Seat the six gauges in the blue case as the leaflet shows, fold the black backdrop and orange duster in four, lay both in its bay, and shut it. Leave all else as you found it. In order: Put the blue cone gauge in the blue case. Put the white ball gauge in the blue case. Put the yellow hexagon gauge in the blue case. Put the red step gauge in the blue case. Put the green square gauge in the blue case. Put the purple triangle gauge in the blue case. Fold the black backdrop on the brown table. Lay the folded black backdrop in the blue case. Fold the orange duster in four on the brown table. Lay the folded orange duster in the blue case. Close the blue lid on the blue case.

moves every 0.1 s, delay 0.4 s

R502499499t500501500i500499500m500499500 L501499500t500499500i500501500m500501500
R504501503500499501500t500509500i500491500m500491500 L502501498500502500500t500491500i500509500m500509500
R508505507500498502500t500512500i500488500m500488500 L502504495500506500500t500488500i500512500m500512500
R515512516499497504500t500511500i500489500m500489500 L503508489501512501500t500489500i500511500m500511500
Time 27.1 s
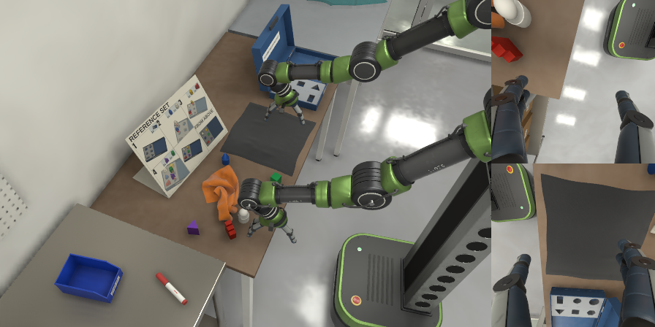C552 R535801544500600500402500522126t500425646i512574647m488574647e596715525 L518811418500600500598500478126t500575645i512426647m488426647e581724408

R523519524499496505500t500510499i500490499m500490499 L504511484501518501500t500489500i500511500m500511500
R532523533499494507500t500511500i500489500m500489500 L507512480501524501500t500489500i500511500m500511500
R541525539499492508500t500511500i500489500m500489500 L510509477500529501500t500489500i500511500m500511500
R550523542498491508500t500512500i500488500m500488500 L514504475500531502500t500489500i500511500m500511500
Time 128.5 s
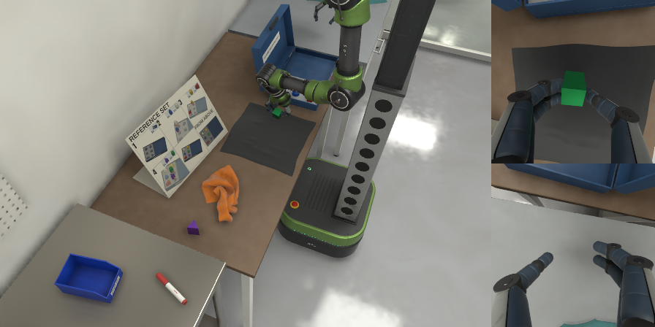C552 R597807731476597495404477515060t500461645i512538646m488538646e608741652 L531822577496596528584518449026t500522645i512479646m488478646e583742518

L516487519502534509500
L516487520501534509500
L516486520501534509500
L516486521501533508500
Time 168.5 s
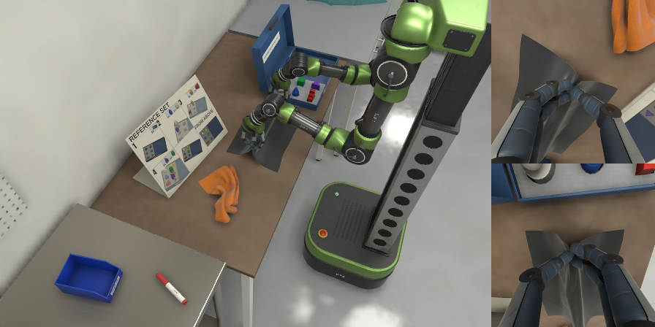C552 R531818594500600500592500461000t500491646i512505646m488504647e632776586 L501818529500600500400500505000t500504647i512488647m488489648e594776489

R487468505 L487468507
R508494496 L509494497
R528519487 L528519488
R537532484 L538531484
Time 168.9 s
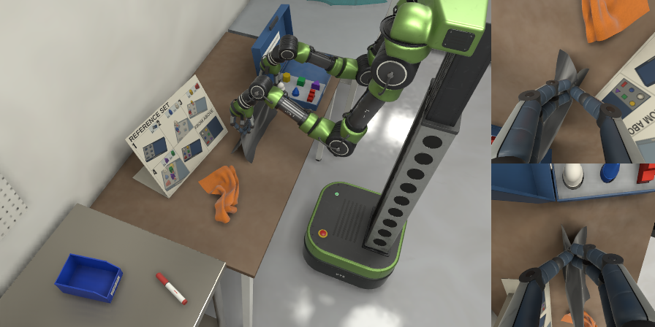C552 R519800599500600500592500461000t500491646i512505646m488504647e617772587 L489800535500600500400500505000t500504647i512489647m488489648e580773496

R541539483 L541538483
R540540483 L541540483
R539540484 L539540484
R538538484 L538538484
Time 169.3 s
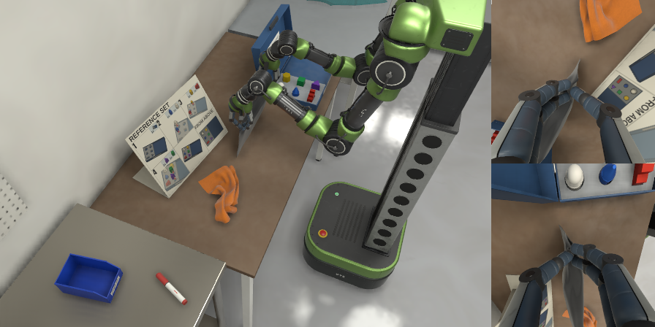C552 R523800597500600500592500461000t500491646i512505646m488504647e619773587 L493801533500600500400500505000t500504646i512489647m488489648e582774495

R539536484 L538536484
R539535484 L538535483
R536532485 L536532484
R533530486 L533529486
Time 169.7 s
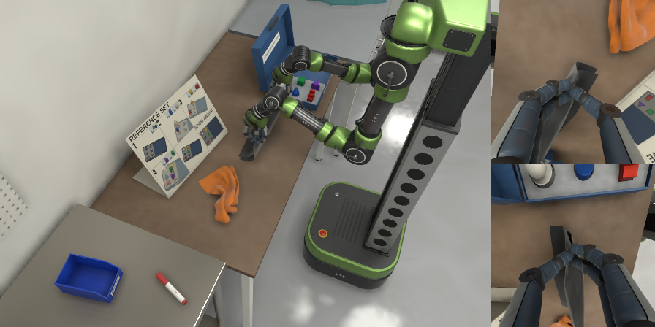C552 R538816591500600500592500461000t500491646i512505646m488504647e639777585 L509816527500600500400500505000t500504646i512489647m488489648e601777485

R529526488 L529526488
R526523489 L526523489
R522519491 L522519491
R519515492i500486493m500483491 L519515492t500477486
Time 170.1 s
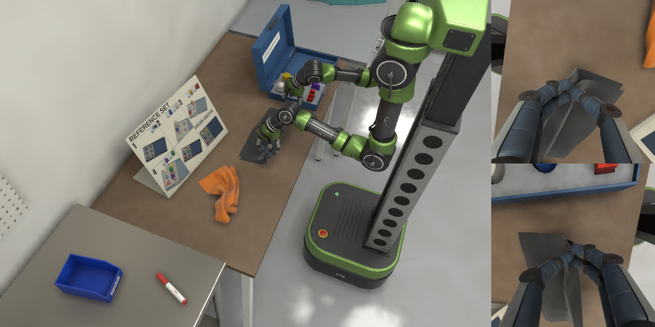C552 R550827585500600500592500461000t500491646i512505646m488504647e652777586 L521828521500600500400500505000t500504646i512489647m488489648e614776478

R513509495t500514492i500493496m500491494 L512509495t500486491i500512494m500513493
Rt500498498i500507500m500507499 L507505497t500505497i500499498m500499497
Rt500486500i500517501m500517500 L502501499t500518499i500489499m500489499
Rt500484501i500518501m500520501 Lt500520500i500487500m500487500
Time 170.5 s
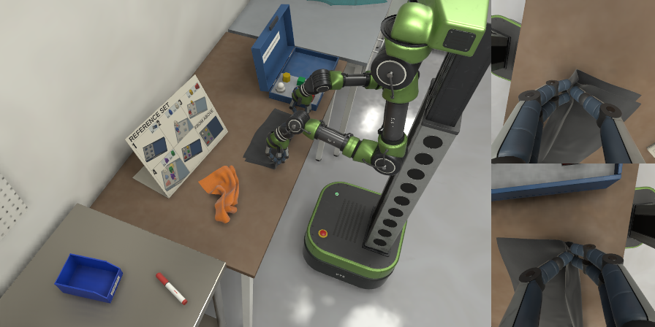C552 R558834582500600500592500461000t500491646i512505646m488504647e658776587 L528834518500600500400500506000t500504646i512489647m488489648e620775474

R500500500m500515501
Ri500506500m500507500 Lt500506500m500495500
Rt500499500i500501500 Lt500501500i500499500
hold
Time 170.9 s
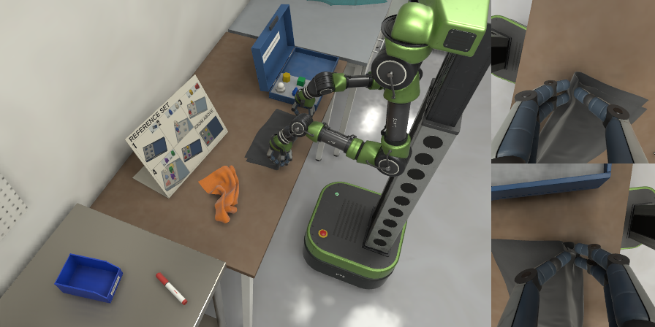C552 R560836581500600500592500461012t500484645i512514646m488513646e661776588 L531836517500600500400500505013t500514645i512484646m488485646e622774473

hold
R501495499 L501495500
R501488499 L501488500
R501479500 L501479500
R501473500 L501473500
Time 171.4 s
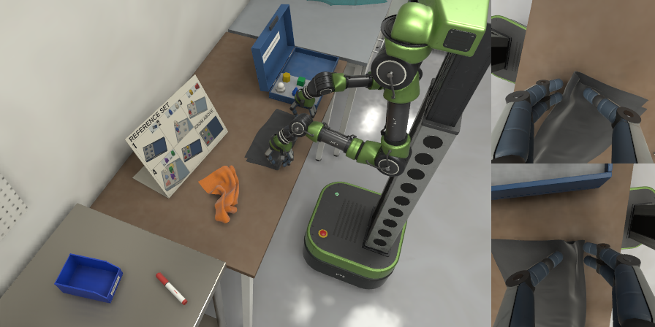C552 R560836581500600500592500461030t500476646i512523646m488523647e661776588 L530836517500600500400500505030t500524645i512477646m488477646e622774473

R501467500 L501467500
R500466499t500496500i500505500m500504500 L501466500500499500500t500505500i500495500m500495500
R497476499500504501500t500493500i500507500m500507500 L501475499501496501500t500507500i500493500m500493500
R493489498500509501500m500506500 L501487499502491501500
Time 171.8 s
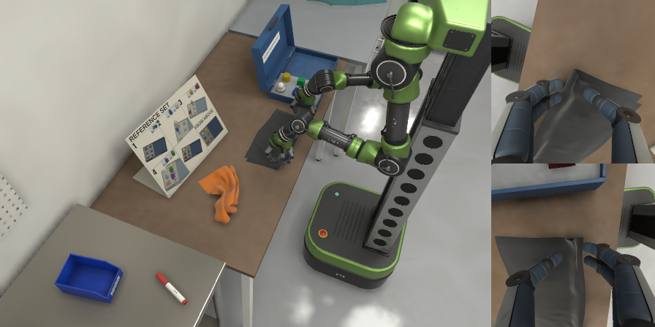C552 R560830581500600500592500461030t500476646i512523646m488523647e661776588 L530830517500600500400500505030t500524645i512477646m488477646e623774473

R487500496499517501500 L501496499504483502500
R481505495499524502500 L501499500505476503500
R475507494498530502500 L501500500506471503500
R472508492498533503500 L501500500507468503500
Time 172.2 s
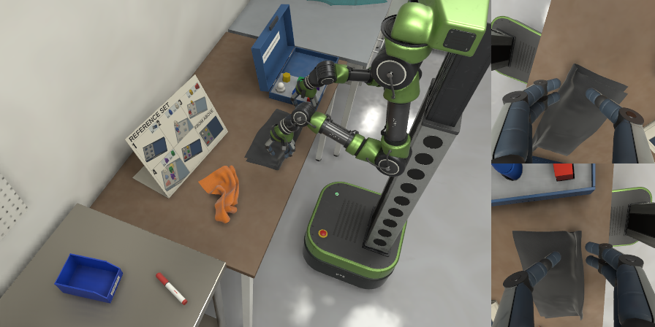C552 R559822581499600500591501459039t500471646i512528646m488528647e660776588 L531822517499600501400499503040t500529645i512472646m488472646e622774473

R470508492498534503500 L502500501509466503500
R468507491497535503500 L502500502509465503500
R467506491497535503500 L503501503509465503500
R466505491496535503500 L503501504510466502500
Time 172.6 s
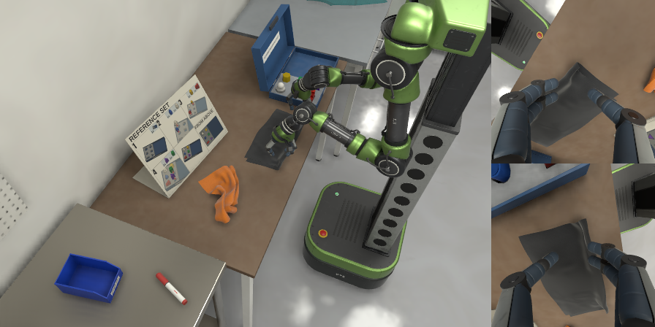C552 R551824579497600498572501430044t500469646i512530646m488530647e649777586 L531821517494600507405497470044t500531645i512470646m488470646e622774471

R466505490496535503500 L504502505510466501500
R465505490496535502500 L504502505511466501500
R465504489495535502500 L504502506511466501500
R465503489495535502500 L505503507512466500500
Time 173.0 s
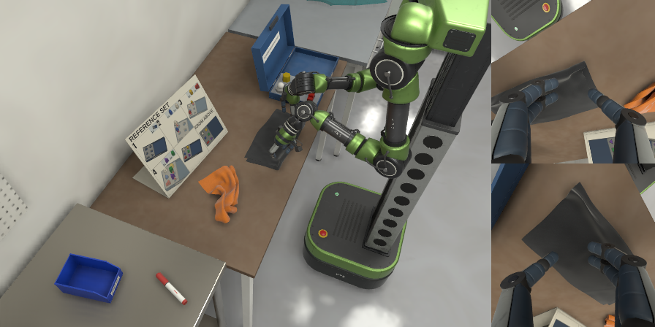C552 R541826576493600497542500409044t500469646i512530646m488530647e638777583 L531822518487598514422499437044t500531645i512470646m488470646e621774471

R466502490495535502500 L505503508513467500500
R467502490494534502500 L506503509514467499500
R469502491494534502500 L506503509514467499500
R471502492493535501500 L506503509514468498500
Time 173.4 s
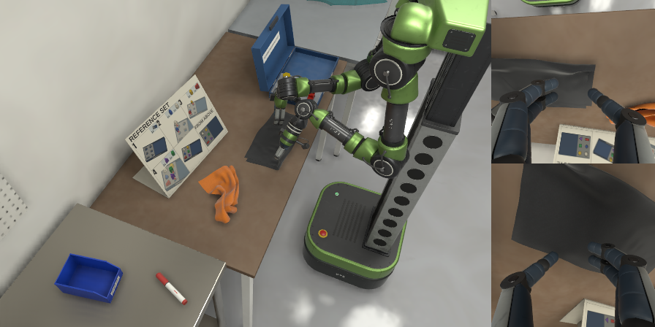C552 R527828572488599495496495400044t500469646i512530646m488530647e617772578 L532823521478595521458510410044t500531645i512470646m488470646e619775471

R474502492493535500500 L506503509515468498500
R477501492493535500500 L506503510516468497500
R482501493494534499500 L506503510516468496500
R485500494494534499500 L507503511516469495500
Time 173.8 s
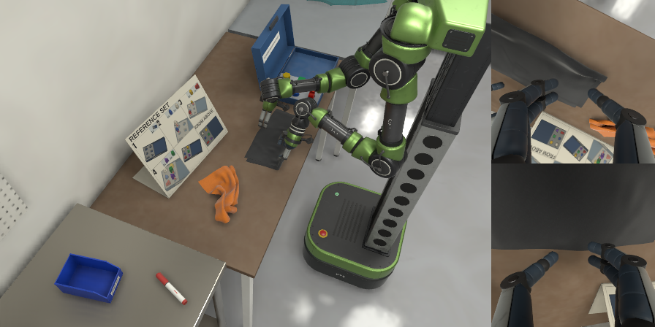C552 R515830568484599494456488411044t500469646i512530646m488530647e600764575 L534824524469592526496526403044t500531645i512470646m488470646e618775472

R489500495493534498500 L507502511516469494500
R491500495493535498500 L507502511516469493500
R495500496493535497500 L506501511515469492500
R497500497494535496500 L506501512515469491500
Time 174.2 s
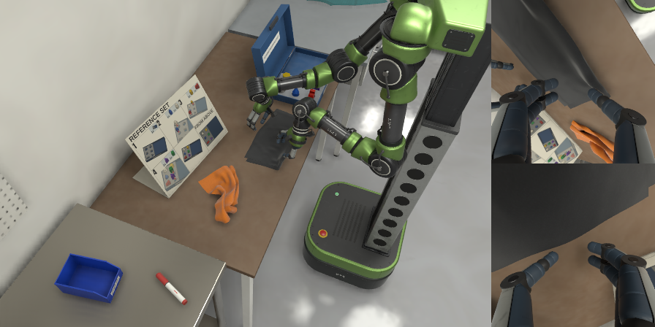C552 R508830566482598494424482438044t500469646i512530646m488530647e588756574 L535825527462588529533543416044t500531645i512470646m488470646e618775472

R501500497494534495500 L506500513514469490500
R503499497494534495500 L506499513514469490500
R506498498494534494500 L506498513513469489500
R507497498495534494500 L506498513513469488500
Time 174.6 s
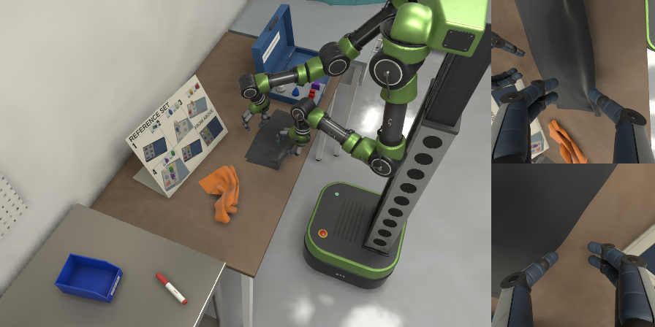C552 R505831564482598494406481471044t500469646i512530646m488530647e582750575 L537826531458586530561551439044t500531645i512470646m488470646e618775472

R509497498495534493500 L506498513512468487500
R511497499496534492500 L506498514511468487500
R512497499496534492500 L506497514510468487500
R512497499497534491500 L506497513509468487500
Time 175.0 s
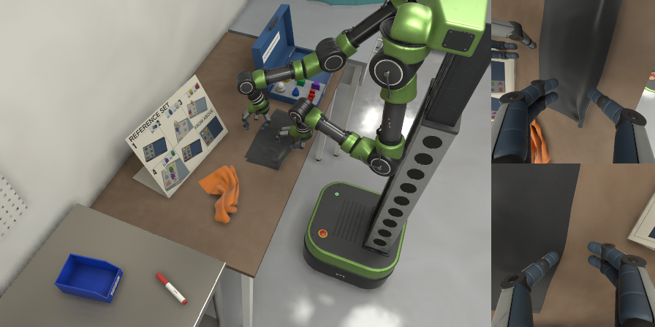C552 R506831563487599494402488518044t500469646i512530646m488530647e579748578 L539826536458586528586548481044t500531645i512470646m488470646e617775474

R512496498497534491500 L505497513508468487500
R513495498498534491500 L505497513508468488500
R513495498499534490500 L505497513508468488500
R512495499500534490500 L505497512508467489500
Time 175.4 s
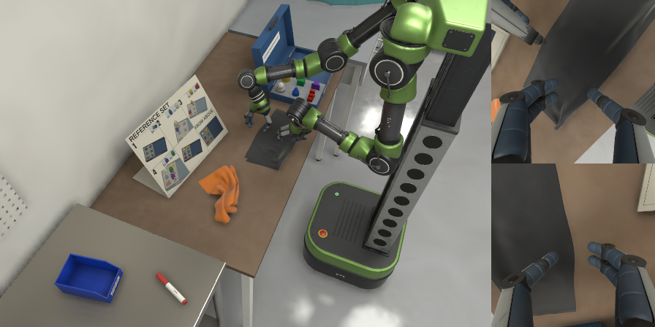C552 R510830562494600494417499556044t500469646i512530646m488530647e582751581 L540825541462589523592534521044t500531645i512470646m488470646e616776475

R511494498500534490500 L505497512507467489500
R511494498501534490500 L505498511507467490500
R511494498501533490500 L505498511506468491500
R510493498502533489500 L505498509506471492500
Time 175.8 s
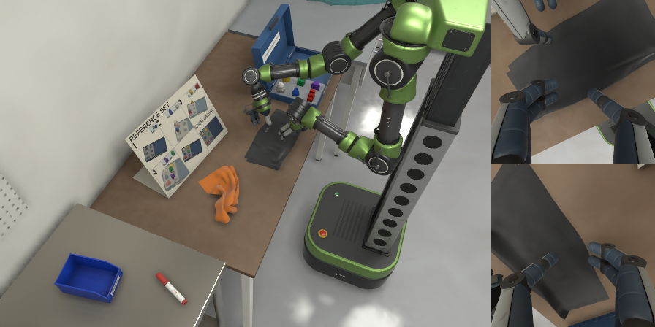C552 R514828562503600493447507584044t500469646i512530646m488530647e587756583 L542824545467593517580518558044t500531645i512470646m488470646e616776475

R509493498503533489500 L504498508505477494500
R508493497504533489500 L503499505504483496500
R507493497505531490500 L502499503502490498500
R506494498505529491500 L501499501
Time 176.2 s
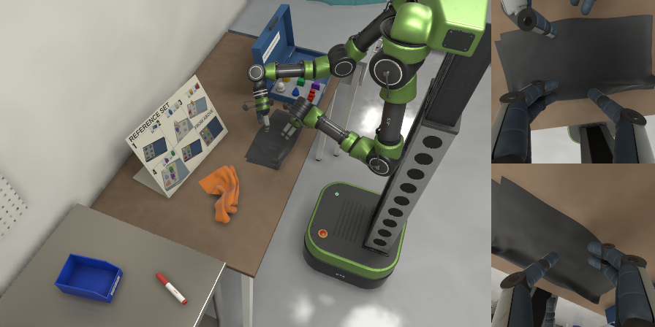C552 R517826561513599492486510598044t500469646i512530646m488530647e593761585 L543824549472595512553504585044t500531645i512470646m488470646e617775473

R505495498504523493500
R504497499503517495500
R503498499502509497500
hold
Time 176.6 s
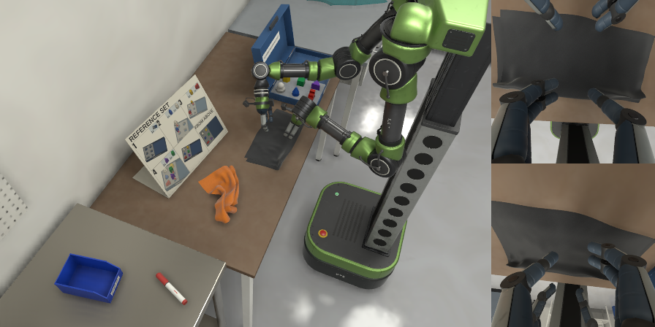C552 R520824560522597490524504597044t500469646i512530646m488530647e598764584 L544824550474596511539500592044t500531645i512470646m488470646e617775472

hold
R501499500500500500500
hold
hold
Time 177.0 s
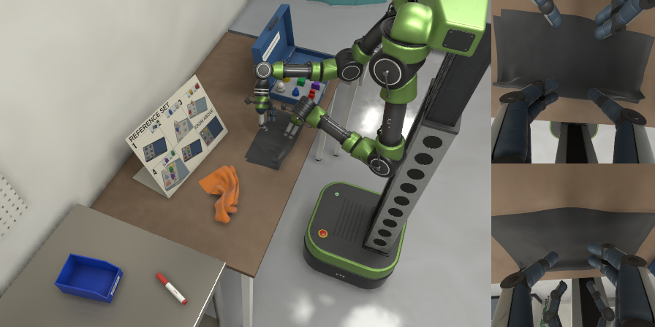C552 R521823560525596490539500592044t500469646i512530646m488530647e600765584 L544823550474596511539500592044t500531645i512470646m488470646e617775472

R500505501501502503500 L501505499498501497500
R500512501503503506500 L501512497497503493500
R499520502505505510500 L501520496495505490500
R499525502506505512500 L502525495494506488500
R499525503505505511500 L502525496495505490500
R500523502503503507500 L502522497497503493500
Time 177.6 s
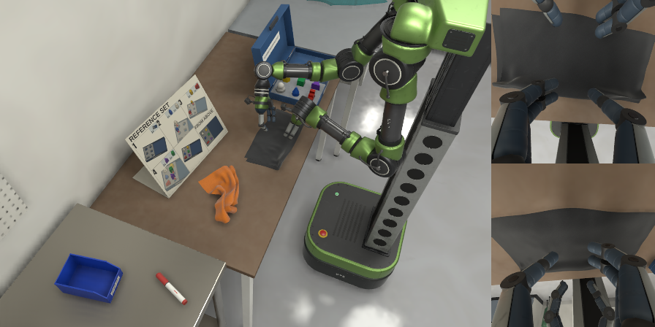C552 R520824560524597490540500592044t500469646i512530646m488530647e600765584 L544824550476597510540500592044t500531645i512470646m488470646e617775472

R500520501 L502519498
R501517500 L501517499
R501511500500500501500 L500512500
hold
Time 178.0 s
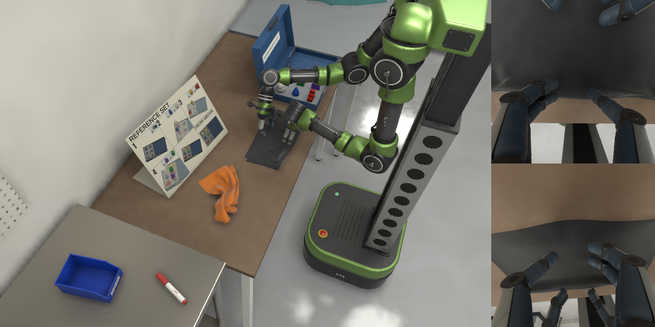C552 R519834561511599495546499589044t500469646i512530646m488530647e607769584 L544834548490599506546500589044t500531645i512470646m488470646e611776478

L501502500
Rt500504500i500497501m500496500 Lt500496500i500504500m500503501
Rt500505500i500496501m500495500 Lt500495500i500505500
Rt500505500m500495500 Lm500504501
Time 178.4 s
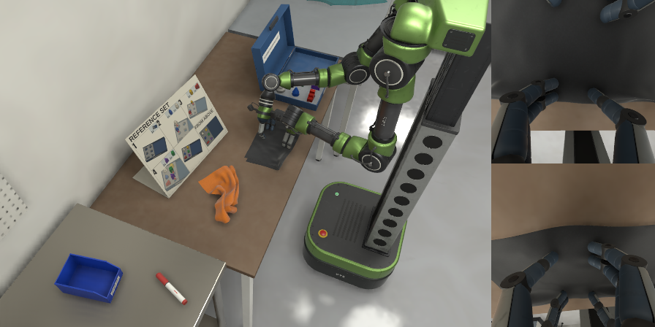C552 R519838561509599496546500589044t500469646i512530646m488530647e607768584 L544838548491599505546500589044t500531645i512470646m488470646e611776478

Rt500505500i500496501m500495500 Lt500495500i500505500m500504501
Rt500505500i500496500m500495500 Lt500495500i500505500
Rt500505500i500495500m500495500 Lm500504500
Rt500505500m500495500 Lt500496500i500505500m500504500
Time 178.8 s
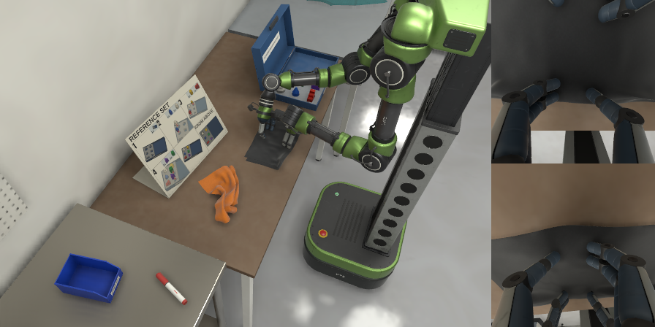C552 R519838561509600496546500589038t500472646i512528646m488527647e607768584 L544838548491599505546500589038t500527645i512473646m488471646e611776478

Rt500505500i500496501m500495500 Lt500496500i500505500m500504500
Rt500505500i500496501m500495500 Lt500496500m500504501
Rt500505500i500496501m500495500 Lt500496500i500505500
Rt500505500i500495500m500495500 Lt500496500i500505500m500503501
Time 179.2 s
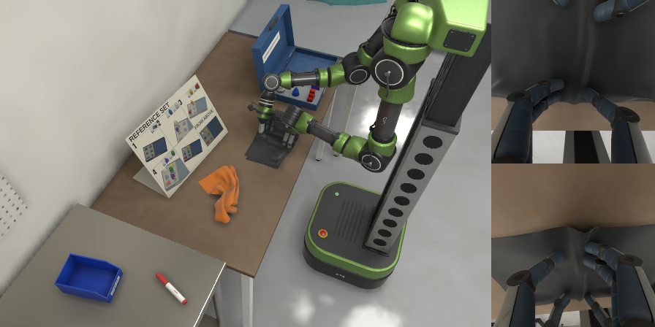C552 R519838561509600496546500589027t500478646i512524646m488520647e607768583 L544838548491599505546500589028t500522645i512479646m488475646e611777478

Rt500505500i500495500m500495500 Lt500496500m500504500
Rt500506500i500496500m500495500 Lt500495500i500505500
Rt500506500i500496501m500494500 Lt500495500i500505500m500504500
Rt500506500i500496501m500494500 Lt500495500i500505500m500503501
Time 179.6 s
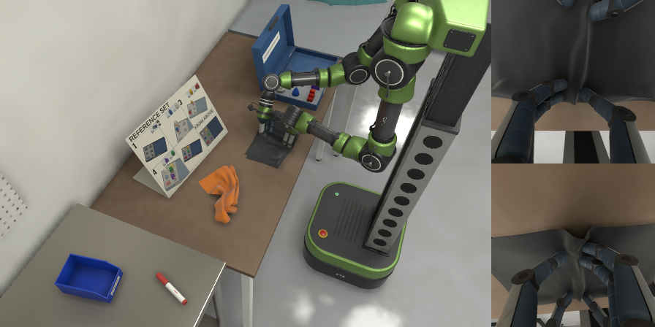C552 R519838561509600496546500589017t500484646i512520646m488515647e607769584 L544838548491599505546500589019t500517645i512485646m488479646e611777478

Rt500506499i500496500m500494499 Lt500495500i500505500m500503501
Rt500507499i500495500m500493499 Lt500495500i500506500m500503501
Rt500507499i500495500m500493499 Lt500494499i500507499m500504500
Ri500496500 Lt500500499i500508499m500505500
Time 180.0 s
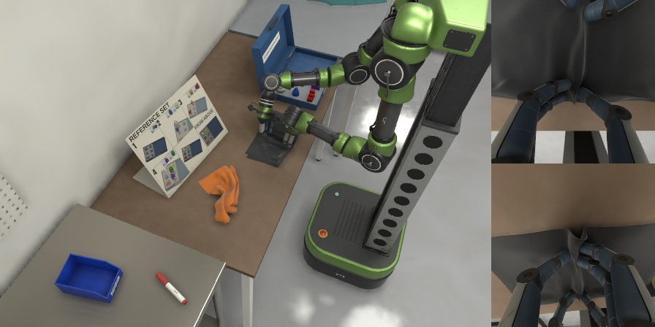C552 R519838561509600496546500589008t500489646i512516647m488510647e607768584 L544838548491599505546500589010t500513646i512489647m488482646e611777478

Rt500501499i500495500m500498499 Li500509499m500505500
Ri500495500 Lt500498500i500503499m500501500
Ri500494500 Lt500489496i500508496m500505498
Ri500495500 Lt500481492i500513493m500511496
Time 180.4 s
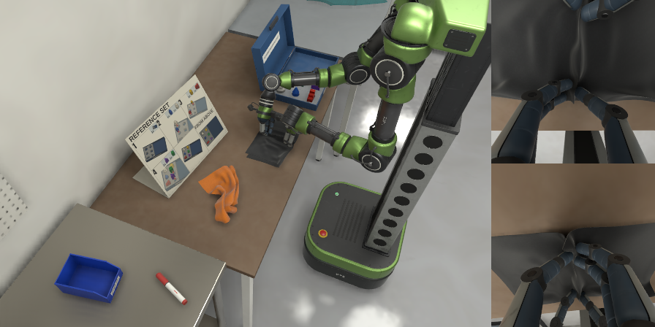C552 R519838561509600495546500589001t500492647i512512647m488508648e607768584 L544838548491599505546500589005t500510646i512492648m488484647e611777479

Rt500509496i500495498m500492497 Lt500478488i500518490m500516493
Rt500517492i500490495m500486494
Rt500523487i500486492m500481490
Ri500486493m500482491
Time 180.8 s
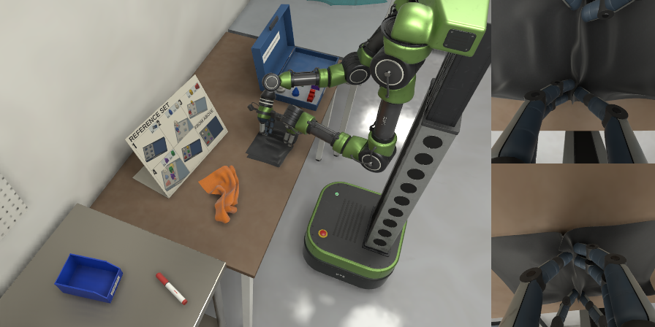C552 R519838561509599495546500589000t500491646i512508647m488508647e607769584 L544838548491599505546500589000t500508645i512494648m488487646e611777479

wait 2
R501495500 L502496499
R501488500 L502488499
R501478500 L502478499m500511496
R501472500 L502471500
R501472500t500520489 L502472500
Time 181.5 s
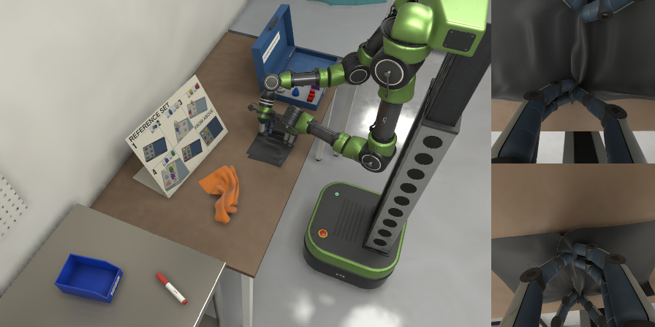C552 R519838561509599495546500589000t500492645i512508646m488507647e607769584 L544838548491599506546499589000t500507644i512493647m488490645e611777478

R501477500 L502477500
R501485500 L501486500
hold
hold
